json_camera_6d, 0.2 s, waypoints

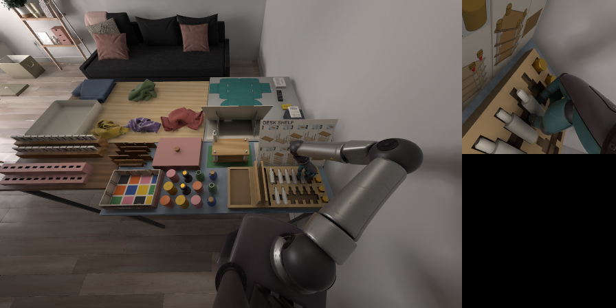R 412 130 885, -9 79 60, 99 4 10, 10, tips 15 29 124, 15 63 126, 7 45 63, -10 43 56, -22 42 51. Camera 868, 0 -53 -84
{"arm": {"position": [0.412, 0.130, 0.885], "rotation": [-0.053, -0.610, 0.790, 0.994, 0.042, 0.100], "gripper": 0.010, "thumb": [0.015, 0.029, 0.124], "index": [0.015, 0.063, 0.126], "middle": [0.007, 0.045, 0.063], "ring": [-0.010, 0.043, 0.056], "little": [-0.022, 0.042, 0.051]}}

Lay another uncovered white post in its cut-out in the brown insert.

{"arm": {"position": [0.413, 0.133, 0.890], "rotation": [-0.050, -0.588, 0.807, 0.995, 0.040, 0.091], "gripper": 0.000, "thumb": [0.016, 0.044, 0.120], "index": [0.017, 0.049, 0.121], "middle": [0.007, 0.045, 0.063], "ring": [-0.010, 0.043, 0.056], "little": [-0.022, 0.042, 0.050]}}
